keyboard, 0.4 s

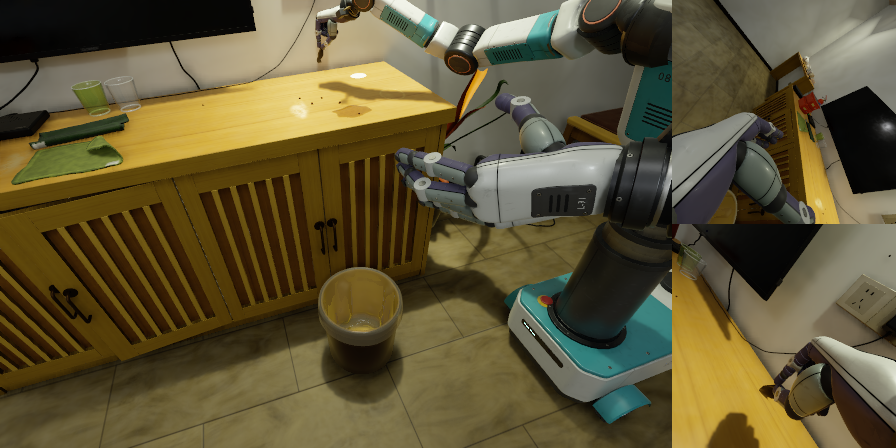R -59 268 1233, -28 94 22, -70 -35 62, 0, tips 17 43 119, 22 56 121, 5 29 83, -8 26 80, -16 28 71. L 108 156 319, -31 -2 95, 89 -34 29, 93, tips 15 10 122, 21 -103 119, 4 -105 123, -13 -106 119, -28 -102 98. Camera 1120, -4 64 77, 100 6 0

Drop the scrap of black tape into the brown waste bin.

R> a67 r15 s68 i4 q7 j7
